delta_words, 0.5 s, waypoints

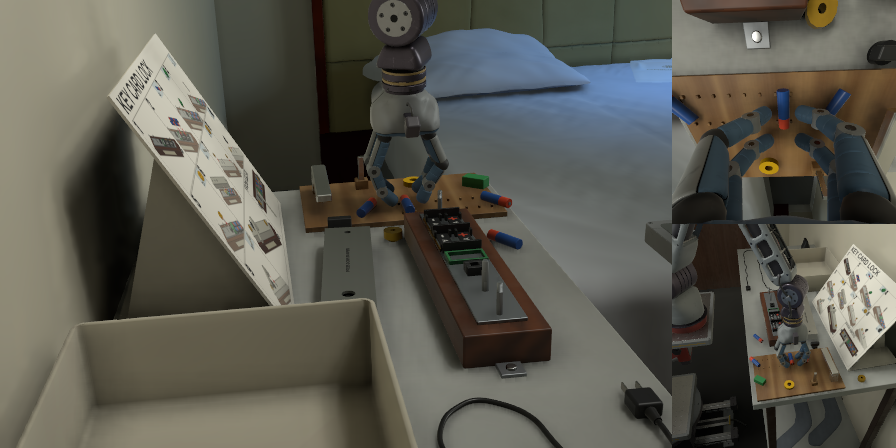R 78 374 1102, -1 99 10, -100 0 -8, 25, tips 18 -21 147, 18 20 147, -18 20 147, -18 -20 147. Camera 1205, -2 36 93, 100 5 0

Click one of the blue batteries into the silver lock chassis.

R down 8 ccw 1 close 25t500512498i500485497m500486497r500514497
